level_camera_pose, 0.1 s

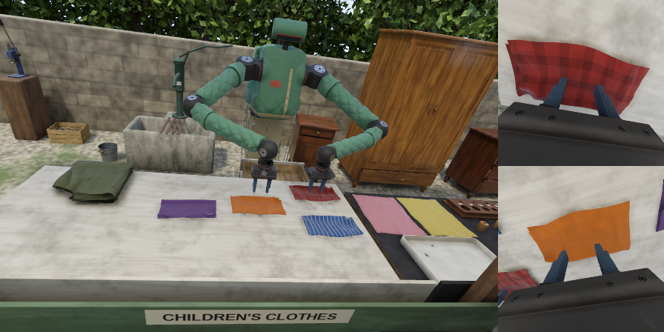R 139 664 983, -1 100 0, -100 -1 -9, 51. L 455 724 1134, 0 100 0, -99 0 -12, 52. Base. Camera 1565, 6 48 87, 99 -12 0
R535666496499600500400499491051 L614681534500600500401500488052 B500500500

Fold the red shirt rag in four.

L614682534
